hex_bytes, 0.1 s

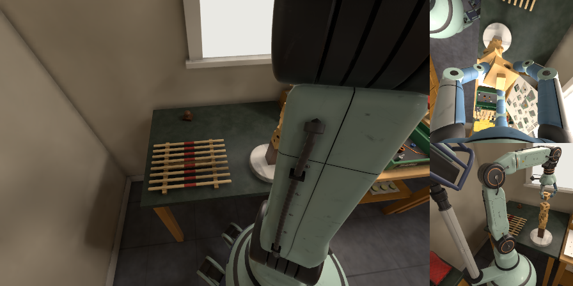R 228 267 451, -1 100 1, 16 -1 99, 48, tips 0 -31 146, 29 15 146, -29 16 146. Base. Head -52 51. Camera 682, 0 78 63, 100 0 0

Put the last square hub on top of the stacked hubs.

7BF7DD8217FF7E783FC32800800800800800800800800800800800800800800
